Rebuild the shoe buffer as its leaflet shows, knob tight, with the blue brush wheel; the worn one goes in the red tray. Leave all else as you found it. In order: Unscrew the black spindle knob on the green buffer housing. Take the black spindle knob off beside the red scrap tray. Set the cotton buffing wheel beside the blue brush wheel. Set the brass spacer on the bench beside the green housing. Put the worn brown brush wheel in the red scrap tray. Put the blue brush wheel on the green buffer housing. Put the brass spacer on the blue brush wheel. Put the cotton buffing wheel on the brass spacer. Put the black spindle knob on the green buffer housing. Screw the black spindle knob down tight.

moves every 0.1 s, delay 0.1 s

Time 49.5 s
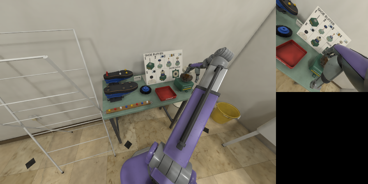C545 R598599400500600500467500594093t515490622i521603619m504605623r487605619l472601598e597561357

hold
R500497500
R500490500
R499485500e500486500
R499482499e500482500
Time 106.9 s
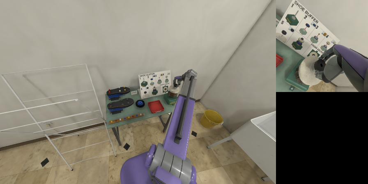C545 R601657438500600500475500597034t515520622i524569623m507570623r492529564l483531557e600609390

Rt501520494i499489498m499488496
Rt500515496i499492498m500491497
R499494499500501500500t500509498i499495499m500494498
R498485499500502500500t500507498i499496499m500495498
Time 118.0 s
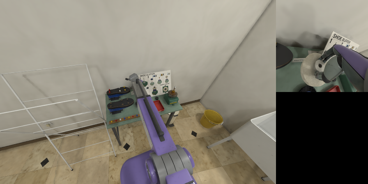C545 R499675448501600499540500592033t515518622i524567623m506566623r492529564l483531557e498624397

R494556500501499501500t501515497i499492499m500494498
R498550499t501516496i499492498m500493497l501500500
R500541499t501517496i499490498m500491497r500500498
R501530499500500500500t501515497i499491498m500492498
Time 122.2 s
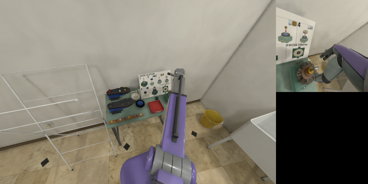C545 R600655438500600500559500581055t515513622i523582623m506582623r491532578l482532570e578607390

R502535499
R500532499
R499524500
R500514499
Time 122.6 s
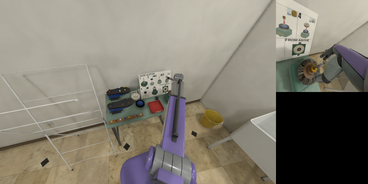C545 R601668438500600500559501580055t515513622i523582623m506582623r491532578l482532570e580617390

hold
R500500499
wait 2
R500509499t500503500m500496499
R500519500t500506500i500497499m500492499
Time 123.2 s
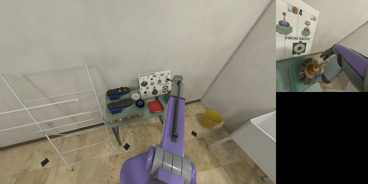C545 R601670438500600500559500580055t515513622i523582623m506582623r491532578l482532570e579620390

R500523500t500509500i500494499m500489499
R500517500t500509500i500492500m500489500
R499510499t500507500i500490500m500489500
R500504499i500489500m500496500
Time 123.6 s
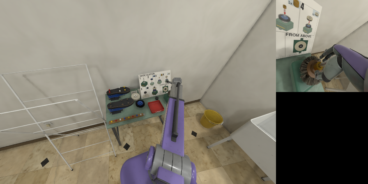C545 R601678438500600500559500580038t515521622i523577623m506571622r491532578l482532570e580626390

Rt499505500i500495500m500496500
Rt499503500i500495500
Rt500502499i500499500m500499500
Rt501514495i499493498m500494497r500499497l501500498
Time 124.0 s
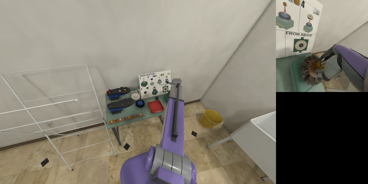C545 R602679438500600500559500580026t515525622i523567623m506564623r491532578l482532570e580627390

Rt503525490i499488497m500488495r500499496l502499496
R500497500t502520493i499491498m500491496r500499496
R500489500t502523491i499490497m500490496r500499496l502499496
R500480500t503527489i498489497m499489495r500499496l502499496
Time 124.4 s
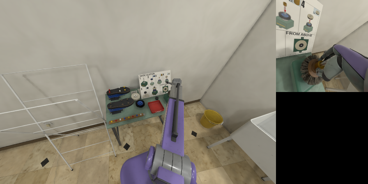C545 R601679438500600500559500580020t515528621i523563622m506562622r492531575l483531567e580627390

R500470500t503530487i498487496m499487494r500499496l501499496
R500464500t504532485i498486495m499486493r500499496l501499496
R500460500r500499496
R500461500t503529487i498487496m500487494r500499496l501500498
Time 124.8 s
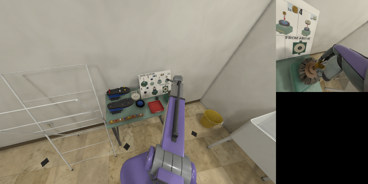C545 R601669438500600500559500580019t515528621i523563622m505562621r492530571l484530562e579619390

R500465500t503527488i498488497m501488495r500499496l500501498
R500471500t502525489i498489497m501489495r500499496
R500482500t501517494i499491498m500492497r500500496l500501498
Rt500515495i499492498r500500496
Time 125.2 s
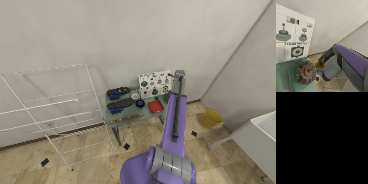C545 R601656438500600500559500580019t516529621i523564622m506563622r492528567l483530558e579608390

Rt501516494i499491498
Rt501518494m500490496
Rt501522492i498486497m500486495
R499497497500501500500t502525491i498485496m500485494r500501498
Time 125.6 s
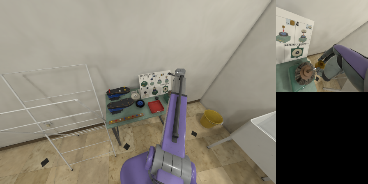C545 R601655438500600500559500580020t516529621i524564623m505563622r492528565l483531557e579607390

R498494493500503500500
R496492489500505500500t501524492i498488497m500487495
R496493487500506499500t501521493i498490498m500489496
R494495483500508500500t501518494i498491498m500491497
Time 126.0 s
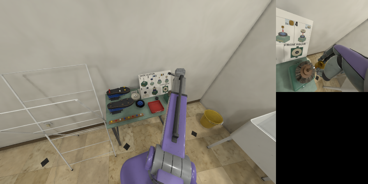C545 R601653437500600500561500579019t516528621i524563623m506562622r492529564l483531557e578606389

R492497477500510500500t500514496i498493498m500492497
R489500470500514500500t500510497i499495498m500494497
R487506464500517500500t499507498i499496499m500495498
R486517461500519500500t499506498i499497499m499496498r499500499l501500501
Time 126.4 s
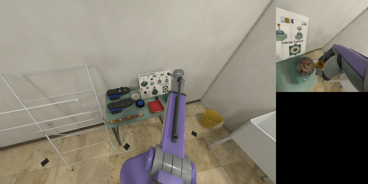C545 R598652430500600500570500571020t515528622i524564623m507563623r492529564l483531557e573605382

R486530461500518500500t500510497i499495499m499494498l501500502
R487542466499516500500t501515496i499493499m499492497
R490551473499513500500t502518494i499492498m500490496l500500501
R493555481499510500500t502519494i499491498
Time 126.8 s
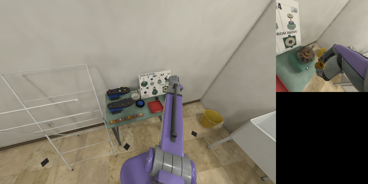C545 R593663414500600501586500550021t515528622i524564623m506563623r492529564l483531557e564614372

R495557486499507500500t501516495i499492498
R497557490499504500500t501515495i498493498m500492496l501500500
R498557493500503500500t501514496m500492497
R499556496t501513496i498494499
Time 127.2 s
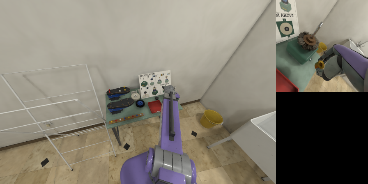C545 R591682408500600500591500541020t515528622i524563623m506563623r492529564l482531557e560632369

R499554498t501514495
R500547499i499493498
R500537499t500513496i499493498m499493497
R500527499t500511497i499494499
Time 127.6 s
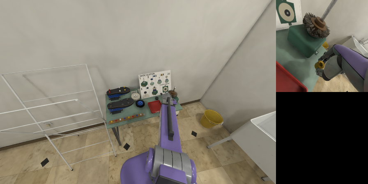C545 R590706407500600500592500539020t516528622i523564623m506563623r492529564l483531557e560650369

R500518499t500512496
R500510499t501515495i499492498m500492497
Rt500514496
R500500500t500513496i499494498
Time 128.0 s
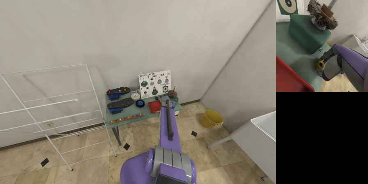C545 R590715407500600500592500539020t515528622i523564623m505562623r492529564l483531557e560657369

Rm500493497
Rt501515496i499493499m500492497
Rt501517494i499492498m500491496
Rt501518494i499491498m500490496
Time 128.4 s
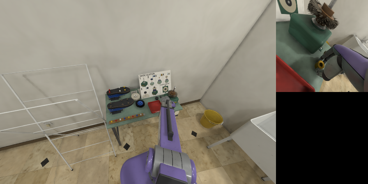C545 R590715407500600500592500539020t515528622i524564623m506562623r492529564l483531557e560657369

Rt500509497i499496499m500495498r500500499
Rt500499500i500501500m499500500r500500499l500500499
R500499500m500501500r499500500l499500500
R500498500i500501500m500501500r499500500l500500501
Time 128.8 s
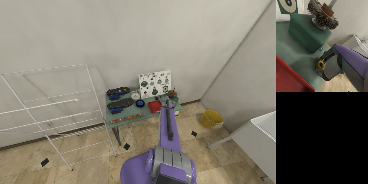C545 R590715407500600500592500539022t515527622i524564623m505563623r492529564l482531556e560657369

R500493500t500499500i500501500m500501500r500500501l501500501
R500484499i500502500m500501500r501500500l501500500
R500472499t500495500i500505500m500505500r500500501l501500501
R501462500t500492500i500509500m501510500r500500503l500500502
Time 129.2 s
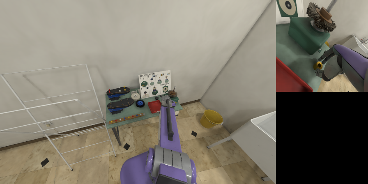C545 R590711407500600500592500539025t515525622i524566623m505565623r492529565l482530557e560655369

R501453502t500490500i500511500m501513500r499502509l500501508
R501448502501499500500t500490500i500512500m501513500l500500506
R502444504502497501500t500491500i500510500m500510500r500501505l500501510
R503443506502496501500t500495500r500501503l500501507
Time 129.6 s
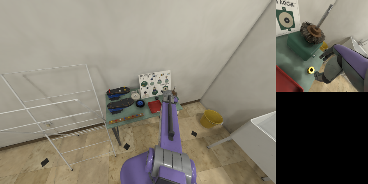C545 R590696407500600501592500540047t515516622i524578623m506578623r491530572l482531563e560641369

R504443509503495502500m500503500r500501503l500501502
R505444512504494502500r500501503l500501502
R507447517505491503500l500501502
R509451522506489503500l500501503
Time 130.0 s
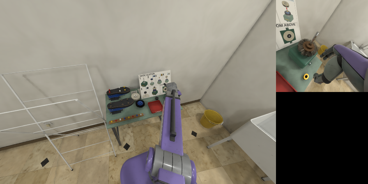C545 R592671412497600505588500547058t515511622i524584623m506584623r491531577l482532568e563623368

R512457527508486504500
R513466530509485506500
R514477531509484507500
R514486532509484507500
